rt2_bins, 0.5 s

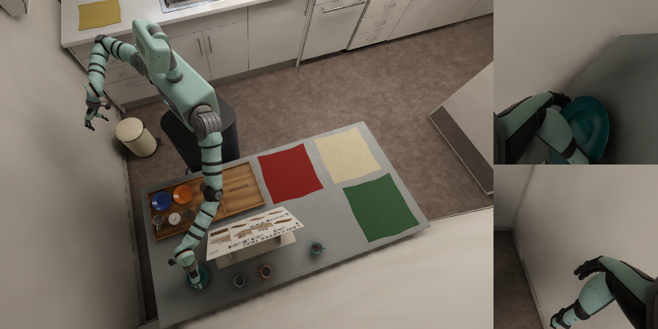R 399 -293 1061, 0 1 -100, 100 0 0, 72, tips 13 -3 105, 18 81 105, 3 82 106. L 482 627 855, 2 3 -100, -28 -96 -4, 81, tips 13 18 98, 19 -97 99, 4 -93 103. Base. Camera 242 745 2066, -25 -31 -92, -75 66 -2

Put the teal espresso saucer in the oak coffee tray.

0 128 128 128 128 128 128 27 128 128 128 128 128 128 128 128 128 126 109 136 128 128 123 0 128 128 128 128 128 128 128 128 128 128 128 128
